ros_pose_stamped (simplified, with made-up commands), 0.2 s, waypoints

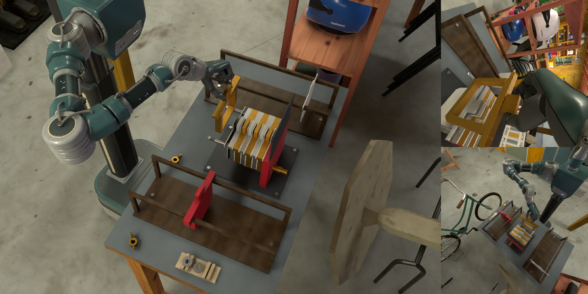R 468 11 1117, 56 10 -82, -12 99 3, 22, tips 15 21 124, 15 70 125, 7 45 63, -10 43 56, -22 42 51. Base. Camera 878 -735 2048, -28 49 -82, 86 50 0
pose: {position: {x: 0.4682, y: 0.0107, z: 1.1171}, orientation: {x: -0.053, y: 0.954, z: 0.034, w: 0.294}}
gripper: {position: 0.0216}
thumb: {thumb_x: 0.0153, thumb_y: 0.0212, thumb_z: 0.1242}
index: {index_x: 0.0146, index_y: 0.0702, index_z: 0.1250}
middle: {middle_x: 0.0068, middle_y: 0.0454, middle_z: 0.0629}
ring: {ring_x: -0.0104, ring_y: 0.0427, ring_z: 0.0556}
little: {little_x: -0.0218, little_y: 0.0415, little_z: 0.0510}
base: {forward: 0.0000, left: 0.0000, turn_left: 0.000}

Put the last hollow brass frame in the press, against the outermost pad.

pose: {position: {x: 0.4677, y: 0.0106, z: 1.1189}, orientation: {x: -0.053, y: 0.953, z: 0.035, w: 0.295}}
gripper: {position: 0.0060}
thumb: {thumb_x: 0.0153, thumb_y: 0.0442, thumb_z: 0.1183}
index: {index_x: 0.0180, index_y: 0.0477, index_z: 0.1182}
middle: {middle_x: 0.0068, middle_y: 0.0455, middle_z: 0.0629}
ring: {ring_x: -0.0107, ring_y: 0.0430, ring_z: 0.0551}
little: {little_x: -0.0214, little_y: 0.0414, little_z: 0.0511}
base: {forward: 0.0000, left: 0.0001, turn_left: 0.000}
